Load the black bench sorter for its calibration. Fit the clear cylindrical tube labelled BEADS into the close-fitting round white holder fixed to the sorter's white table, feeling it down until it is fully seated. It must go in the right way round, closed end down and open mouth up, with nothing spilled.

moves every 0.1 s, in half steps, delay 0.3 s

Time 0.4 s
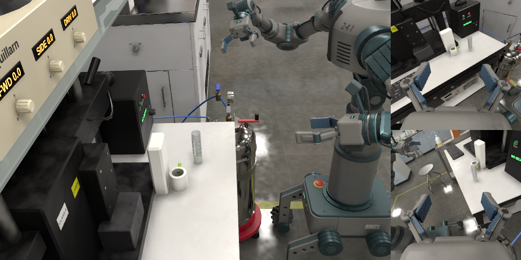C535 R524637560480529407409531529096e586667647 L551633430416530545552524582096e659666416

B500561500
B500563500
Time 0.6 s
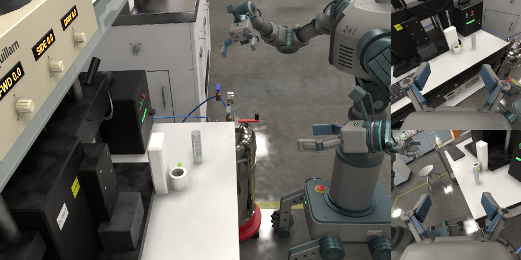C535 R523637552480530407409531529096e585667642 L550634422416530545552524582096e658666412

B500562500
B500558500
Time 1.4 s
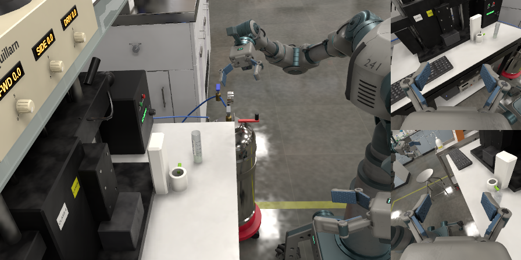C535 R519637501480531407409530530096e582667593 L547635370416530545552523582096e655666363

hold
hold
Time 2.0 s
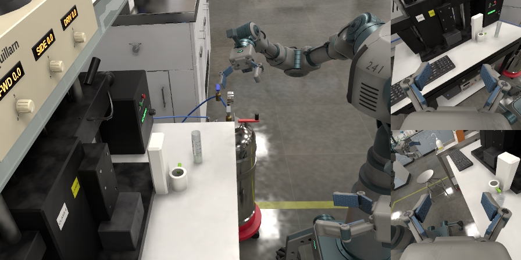C535 R519637499480530407409530530096e582667588 L547634369416530545552524582096e655666357

hold
hold
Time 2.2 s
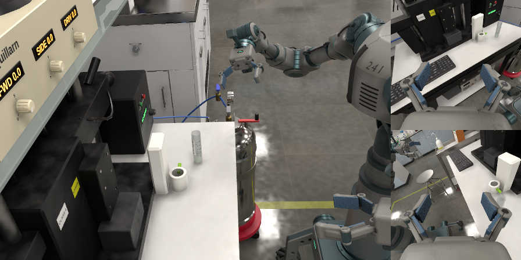C535 R519637498480530407409530530096e582667587 L547635368416530545552523582096e655666357

R496504501503504499500
R487510500508510494500
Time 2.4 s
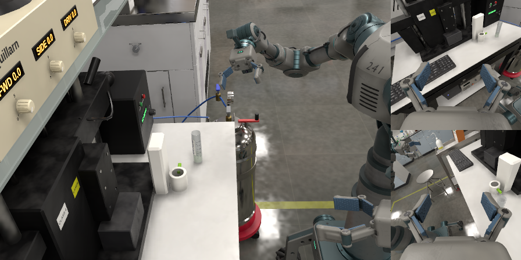C535 R519637498480530407409530530096e582667587 L547635367416530545552523582096e654666357

R484514499515518492500
R482518498520524490500
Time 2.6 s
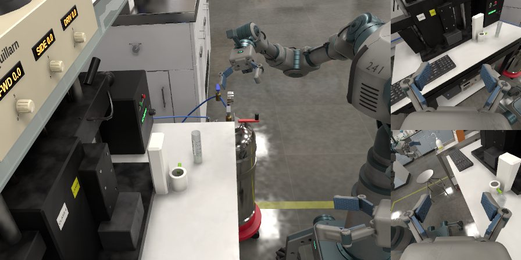C535 R519637498479531407410531531096e582666587 L547635368416530545552523582096e655666357

R477522499523526489500
R473524498523528487500
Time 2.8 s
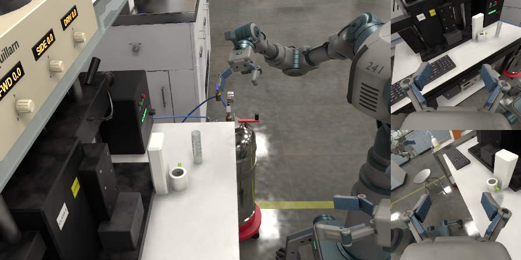C535 R517639497476535409412531536096e581666587 L547635368416530545552523582096e655666357

R470526496523528489500
R470528496523528489500
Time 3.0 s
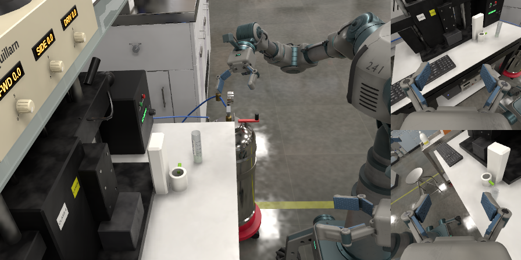C535 R514642497468546417419532549096e578662589 L547635368416530545552523582096e655666357

R470528496523528489500
R468528496523526489500
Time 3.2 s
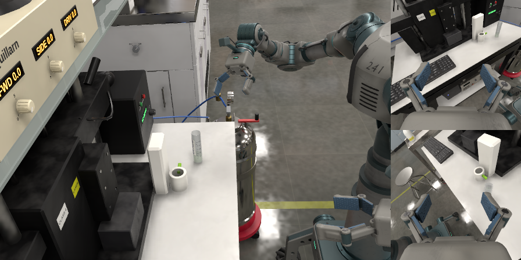C535 R511645496462554425426531560096e574659587 L547635368416530545552523582096e655666357

R468528496523526487500
R469528498523528487500
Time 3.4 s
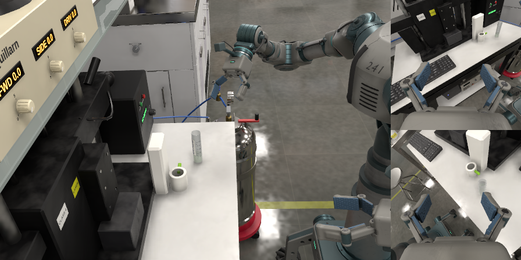C535 R507649496457562434434528570096e570658585 L547635368416530545552523582096e655666357

R472526497523528489500
R472526497523526489500
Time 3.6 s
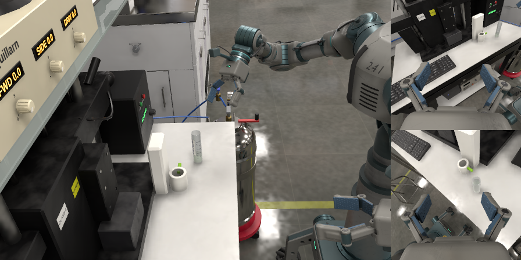C535 R504652495455568442440526576096e567657583 L547635368416530545552523582096e655666357

R473524498523526489500
R477522499523528489500
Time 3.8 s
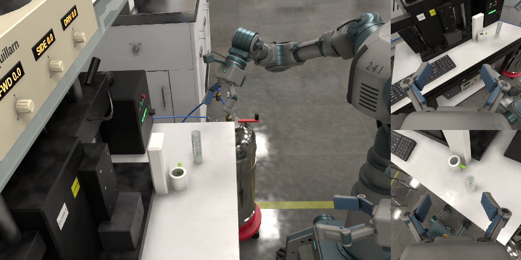C535 R500655495454575453450522584096e562656579 L547635368416530545552523582096e655666357

R481518500523526489500
R484514499523524489500
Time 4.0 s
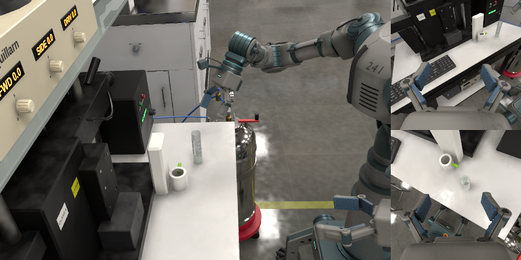C535 R497658494453581464459516590096e558654575 L547635368416530545552523582096e655666357

R488512498518520491500
R492508499513514494500e480482479
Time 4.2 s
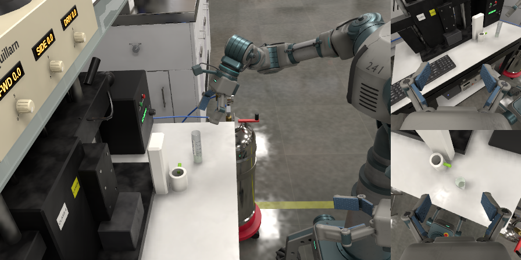C535 R494662494454586479472508596096e551652568 L547635368416530545552523582096e655666357

R497502503
hold
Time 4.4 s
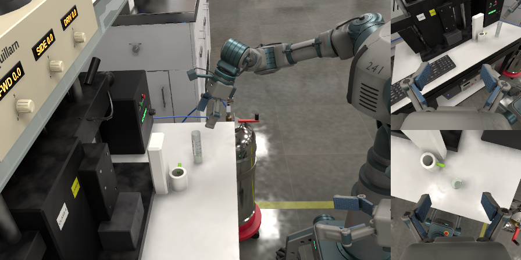C535 R492663493456589487478503597096e549650565 L547635368416530545552523582096e655666357

hold
hold
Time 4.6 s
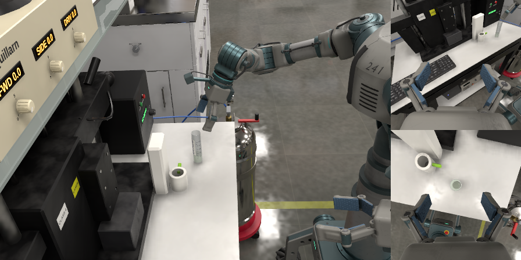C535 R491664493457590492482500598096e547649562 L547635368416530545552523582096e655666357

hold
R502498501500502500500
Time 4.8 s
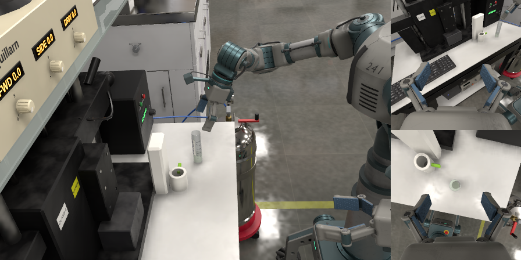C535 R491664493457590493482500598096e547648562 L547635368416530545552523582096e655667357

R498506499500502500469
R492522499
R486540498
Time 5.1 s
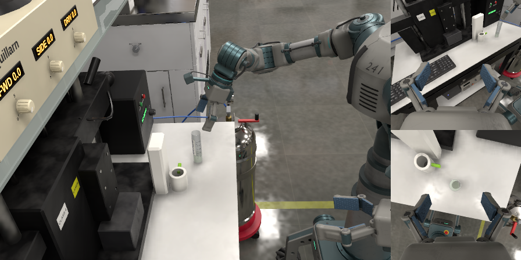C535 R491664493457590493483500599096e547648562 L547635368416530545552523582096e655667357

R482550496
R482552496
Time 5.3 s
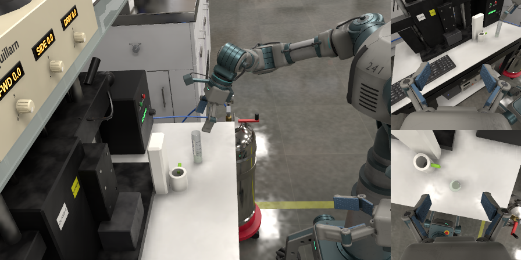C535 R490667493458590493483500599087e547649562 L547635368416530545552523582096e655667357

R484546497
R489538496498500499493
